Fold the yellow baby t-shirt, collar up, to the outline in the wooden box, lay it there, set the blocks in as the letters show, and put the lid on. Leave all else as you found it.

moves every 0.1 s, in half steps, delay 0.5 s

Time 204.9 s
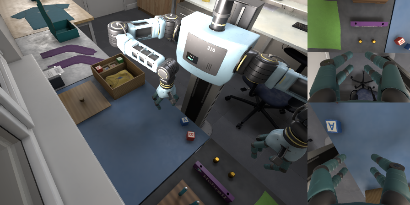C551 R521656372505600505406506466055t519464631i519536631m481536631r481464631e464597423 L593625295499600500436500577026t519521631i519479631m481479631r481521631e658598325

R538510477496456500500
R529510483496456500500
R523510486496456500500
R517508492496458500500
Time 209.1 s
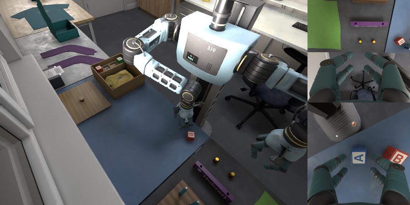C551 R541673358500600500527500404055t519464631i519536631m481536631r481464631e481604403 L593625295499600500436500577026t519521631i519479631m481479631r481521631e658598325

Rt500505500i500495500m500495500r500505500
Rt500505500i500495500m500495500r500505500
Rt500505500i500494500m500495500r500505500
Rt500505500m500495500r500505500
Rt500505500i500494500m500494500r500505500
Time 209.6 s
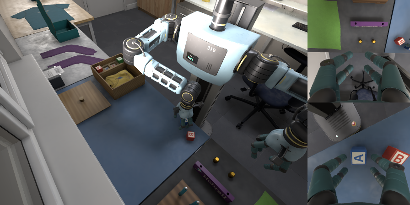C551 R541673358500600500527500404052t519466631i519534631m481535631r481466631e481604403 L593625295499600500436500577026t519521631i519479631m481479631r481521631e658598325

Rt500505500i500494500m500494500r500505500
Rt500505500i500494500m500494500r500505500
Rt500499500i500499500m500494500r500505500
Rt500499500i500499499m500494500r500505500
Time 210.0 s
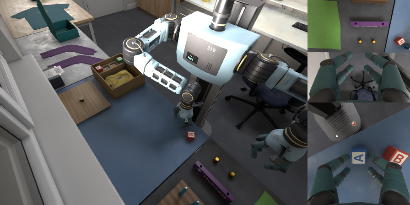C551 R541673358500600500527500404038t519473631i519527632m481528631r481472631e481604403 L593625295499600500436500577026t519521631i519479631m481479631r481521631e658598325

Rm500494500r500505500
Rm500494500r500505500
Rm500494500r500505500
Rm500494500r500505500
